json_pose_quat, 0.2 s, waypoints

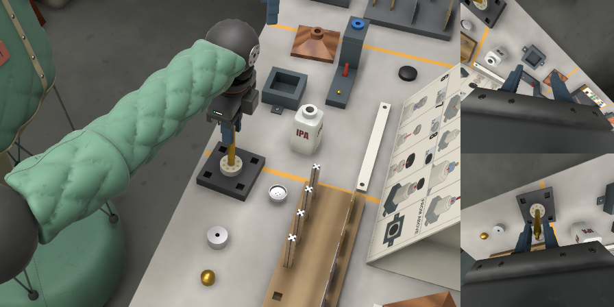R 643 -47 932, 0 -1 -100, 11 99 -1, 23. L 643 185 1041, 0 0 -100, -44 90 0, 56. Camera 886 -810 1873, -19 59 -78, 95 31 0
{"right": {"position": [0.643, -0.047, 0.932], "rotation": [0.001, 0.055, 0.998, -0.003], "gripper": 0.023}, "left": {"position": [0.643, 0.185, 1.041], "rotation": [0.002, -0.224, 0.974, -0.001], "gripper": 0.056}}

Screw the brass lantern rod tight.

{"right": {"position": [0.642, -0.047, 0.931], "rotation": [0.001, -0.167, 0.986, -0.003]}}
